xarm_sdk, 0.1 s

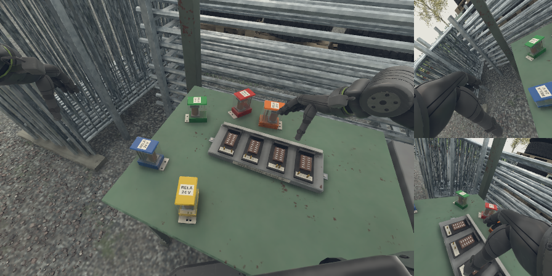R 436 -275 217, -3 38 -92, 100 6 -1, 81, tips 13 -10 103, 18 89 104, 3 90 105, -11 90 102, -24 88 86. L 495 278 298, 0 0 -100, -100 0 0, 81, tips 13 10 103, 18 -89 104, 3 -90 105, -11 -90 102, -24 -88 86. Base. Camera 128 -11 558, 64 -8 -77, -12 -99 0
right.set_servo_cartesian([436.0, -275.0, 216.8, -179.5, -22.5, 93.5])
right.set_gripper_position(850)
right.move_thumb(12.6, -10.4, 103.3)
right.move_index(17.7, 89.0, 104.3)
right.move_middle(3.3, 89.6, 105.3)
right.move_ring(-10.5, 89.9, 102.2)
right.move_little(-23.7, 87.8, 85.8)
left.set_servo_cartesian([495.2, 277.6, 298.4, 179.9, 0.0, -90.0])
left.set_gripper_position(850)
left.move_thumb(12.6, 10.3, 103.3)
left.move_index(17.8, -89.0, 104.3)
left.move_middle(3.4, -89.5, 105.2)
left.move_ring(-10.6, -90.1, 102.1)
left.move_little(-23.7, -87.9, 85.7)
base.move(0.0, 0.0, 0.0)

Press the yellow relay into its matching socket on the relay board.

right.set_servo_cartesian([427.5, -163.2, 198.5, -183.5, -26.5, 115.7])
left.set_servo_cartesian([495.6, 277.8, 298.0, 179.9, 0.0, -90.0])
